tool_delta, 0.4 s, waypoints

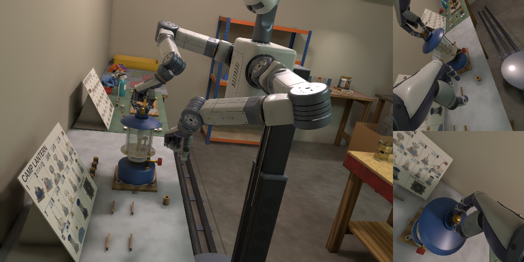R -157 406 1313, 0 100 0, -99 0 -11, 16, tips 13 29 124, 24 60 125, 6 61 125, -10 43 56, -22 42 51. L 13 475 1060, 0 100 0, 40 0 -92, 27, tips 15 -18 125, 15 -76 125, 6 -43 74, -10 -40 66, -21 -39 60. Base. Camera 1538, 5 33 94, 99 -15 0

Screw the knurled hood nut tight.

R500500500499499526485t505516496i498493498m500492497r500499500l500500500 L500500501500500500499t500499500i500500500m500500500r500500500l500500500
